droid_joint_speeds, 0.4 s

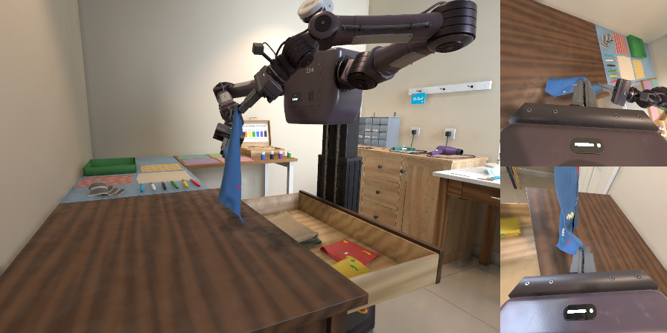R joints 81 66 -111 131 -6 -25 -126, 463 -55 334, 59 61 -53, 81 -48 35, 2. L joints 120 71 -112 123 -40 14 134, 501 123 480, 39 -64 -66, -43 -76 49, 2. Torso joints 745. Base. Camera 954 801 451, -57 -81 -17, -82 58 0

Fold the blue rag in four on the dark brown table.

[0.41, 0.06, 0.00, 0.03, -0.61, 0.21, 0.24, 1.00, -0.30, 0.37, -0.09, 0.14, 0.52, -0.04, 0.09, 1.00, 0.000, 0.000, 0.000, 0.000]
